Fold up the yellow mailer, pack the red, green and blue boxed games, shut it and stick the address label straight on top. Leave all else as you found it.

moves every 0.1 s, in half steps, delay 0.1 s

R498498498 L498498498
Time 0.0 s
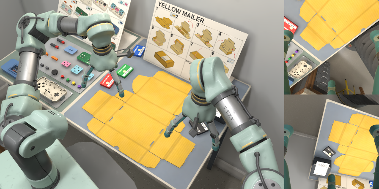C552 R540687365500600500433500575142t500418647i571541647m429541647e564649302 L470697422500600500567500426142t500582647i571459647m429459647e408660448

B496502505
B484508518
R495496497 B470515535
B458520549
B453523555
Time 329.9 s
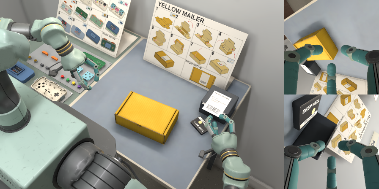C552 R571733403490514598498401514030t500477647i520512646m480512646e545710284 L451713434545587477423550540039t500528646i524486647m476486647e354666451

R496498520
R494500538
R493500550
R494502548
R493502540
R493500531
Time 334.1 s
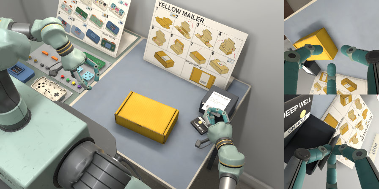C552 R569733413490514598498401514000t500492646i506504644m494504644e546712293 L451713434545587477423550540039t500528646i524486647m476486647e354666451

R459436444e511462429
R441434432500498502500t500507496i494495496e510450414 Le505494503
R412444442498496502500t500505497i495496497m505497497e520438427
R388456468495494503500t500504498i497497498m503498498e538424457
R385472492493492505500t500503498i498498498e550422496
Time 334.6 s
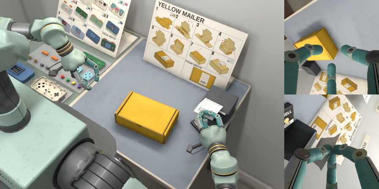C552 R556721401489515598499401515000t500492646i506504645m494504645e549701276 L451713434545587477423550540039t500528646i524486647m476486647e354665451

R398480507492492507500m502498498e556424524
R410486511492492507500m503498498e550434542
R402488516492492507500t500506497i495496497m505496497e543450554
R380488517489490506500t500510495i490493494m510494494e536466569
R361488519486488507500t500512493i487492491m513492491e530482586
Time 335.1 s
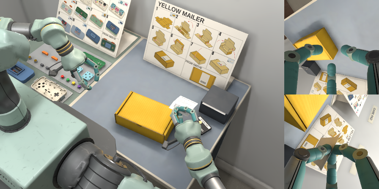C552 R533717403483519597503402520000t500492646i506505644m494504644e560686280 L451713434545587477423550540039t500528646i524486647m476486647e354665452

R355490520484488507500
R382506515487490505500t500511494i488492492m512493492
R427530509
R469538501
R490526498
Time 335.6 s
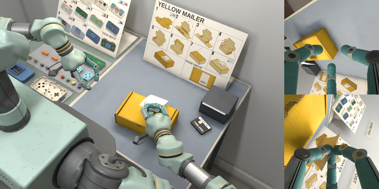C552 R508719407476527593505404529000t500492645i505504644m494504644e564686297 L451713434545587477423550540039t500528646i524486647m476486647e354665451

hold
hold
hold
hold
Ri489493493
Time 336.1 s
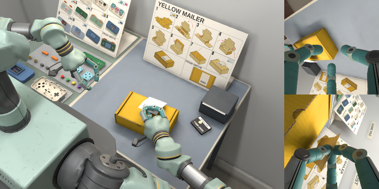C552 R508721407476527593505404529000t500492645i505504644m494504644e562689297 L451713434545587477423550540039t500528646i524486647m476486647e354665451

hold
R500496500m511493493
hold
hold
Rt500510495
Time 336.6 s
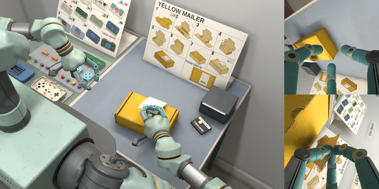C552 R508721408476527593505404529000t500492645i506504644m494504644e562689297 L451713434545587477423550540039t500528646i524486647m476486647e354665451

hold
Ri490493493
R498504498t500509495i490493494m510494494 L526500495500508500500
R498514498i491494494m509494494 L572504489502520502500
R499522496t500508496i492494495m509495495 L616506484502532502500
R499522494m508495495 L641508483502538502500
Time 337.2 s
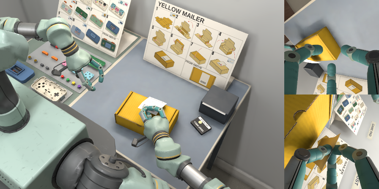C552 R507722407476527593505404529000t500492646i506504644m494504644e562690297 L457714433542587474426550545039t500528646i524486647m476486647e360666454

R498520489t500507496i493495495 L645508482502540502500
R495516487i493495496m507496496 L642508479502540502500
R494512489t500506496i494495496 L640506479502538500500
Rm506496496 L639506481502538500500
Rm507496496 L632508477502532500500
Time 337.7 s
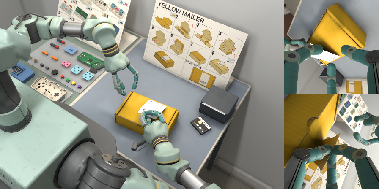C552 R507727406476527593505404529000t500492646i506504645m494504644e560693295 L489716429531588463442548566039t500528646i524486647m476486647e398669459

Rt500509495i491494494m510494494 L620514473502524500500
Rt500512494i488492492m512493492 L605522468502514498500
Ri487492491m513492491 L592526461
L569534464502502498500
Ri488492492m512493492 L542542476
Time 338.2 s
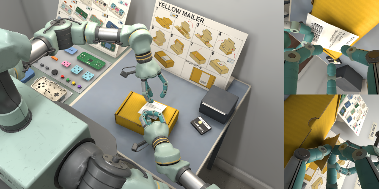C552 R507727406475527593505404529000t500492645i506504644m494504644e560693295 L515721422525588459453547574039t500528646i524486647m476486647e428668451

Rt500510495i489493493m511493493 L516546491
Rt500509495i490494494m510494494 L500542498
Ri491494494m509494494 L496534499
Rt500508496i492495495m508495495 L496528499
Rt500507497i493495496m507496496 L498520498
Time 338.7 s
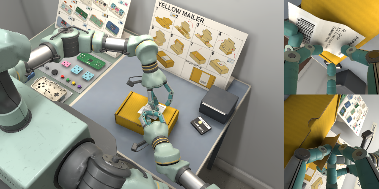C552 R507727406475527593505404529000t500492646i506504644m494504644e560693295 L519730420525588460452547574039t500528646i524486647m476486647e434673447

hold
Rt500506496i494495496m506496496 Lt500504502
Rt500505497i496496497m505497497 Lt500506503
Rt500504498i497497498m503498498 Lt500508503
Rt500505498m504498498 Lt500509504
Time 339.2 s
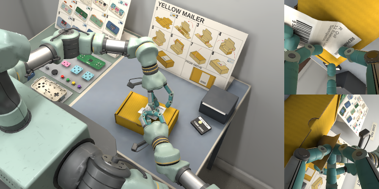C552 R507727406475527593505404529000t500491646i506504645m494503645e560693295 L519732420525588460453547575036t500523645i524486647m476486647e434675446

Rt500507497i495496497m506497497 Lt500510504
Lt500511504
Rt500506497m505497497 Lt500512504
Rt500505498i497497498m504498498 Lt500512504
Rt500504498i498498499m503499499 Lt500513504
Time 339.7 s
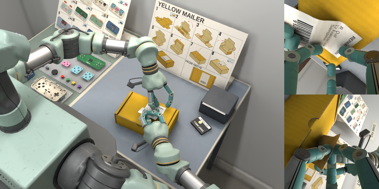C552 R507727406476527593505404529000t500491646i506505645m494504645e560693295 L519732420525588460453547575036t500524645i524486647m476486647e434675446

Rt500503498i499498499m502499499 Lt500514504
Rt500502498i500498499m501499499 Lt500514504
Rt500501499i501499500m500500499 Lt500515504
R496498501t500503499i499498499m501499499 Lt500516504
Rt500506497i496496497m505497497
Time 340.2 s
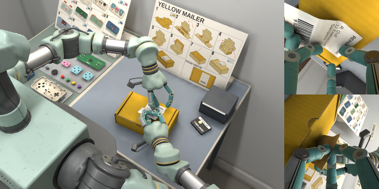C552 R507727406475527593505404529001t500491646i507505645m493504645e560693295 L519731420525588460453547575037t500525646i524486647m476486647e434674446

Rt500509495i491493494m510494494 Lt500517504
Rt500511495i489492493m512493493
Rt500510495m511494493 Lt500518504
Ri491493494
Rt500507496i493495495m508496495
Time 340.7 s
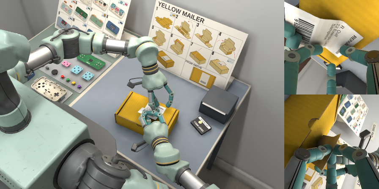C552 R507727406476527593505404529000t500492646i505505645m494503644e560693295 L519731420525588460453547575038t500526646i524486647m476486647e434674446

Rt500502499i498498499m503499499 L493510503t500519504
Rt500499500i501500500m499500500 Lt500519503
Rt500498500i502501500m498501500
Rt500497500i503502500m497502500
Rt500496500i504502500m496502500
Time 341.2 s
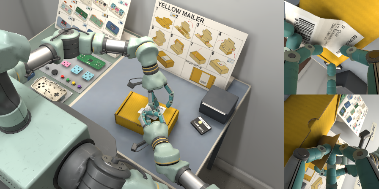C552 R507727406475527593505404529003t500490646i507505645m492504645e560693295 L519731420525588460453547575039t500527645i524486647m476486647e434674446

Rt500490500i508504501m493505501
Rt500489500i508503501m493504501
Rt500490500m495504501
Rt500494501m497502501 Lt500517504
Ri502501501
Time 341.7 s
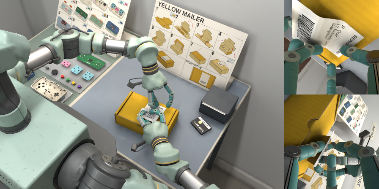C552 R507727406475527593505404529023t500477646i516509646m485509646e560693295 L519731420525588460453547575038t500527645i524487647m476486647e434675446

Rm498502501
Rt500501500m497502501 Lt500517505i501499500
hold
Rt500502500
Rt500503500m497501501
